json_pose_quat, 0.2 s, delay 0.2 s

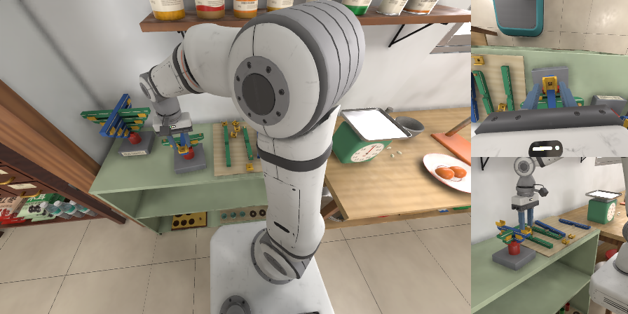R 416 297 184, 1 1 -100, -14 99 1, 39. Base. Camera -2 142 610, 62 -7 -78, -11 -99 0
{"arm": {"position": [0.416, 0.297, 0.184], "rotation": [0.004, -0.069, 0.998, 0.003], "gripper": 0.039}, "base": [0.000, 0.000, 0.000]}

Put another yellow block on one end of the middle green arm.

{"arm": {"position": [0.480, 0.262, 0.196], "rotation": [0.016, -0.063, 0.998, 0.002], "gripper": 0.043}}
